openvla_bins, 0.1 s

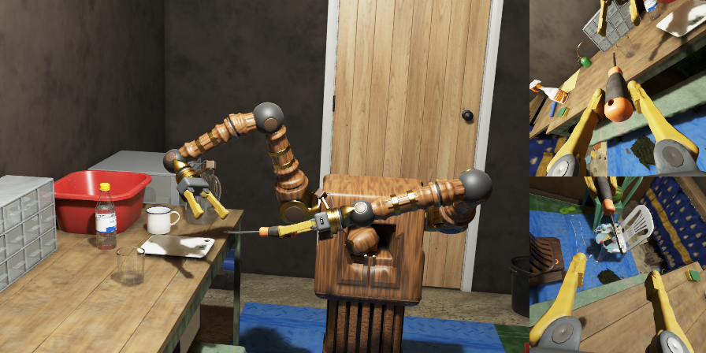R -149 103 1811, 54 70 -46, -61 -5 -79, 91. L 56 148 1738, -96 24 15, 19 16 97, 33. Camera 1522, 3 -97 -24

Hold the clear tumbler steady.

115 129 134 128 142 128 255 135 122 127 134 123 116 0
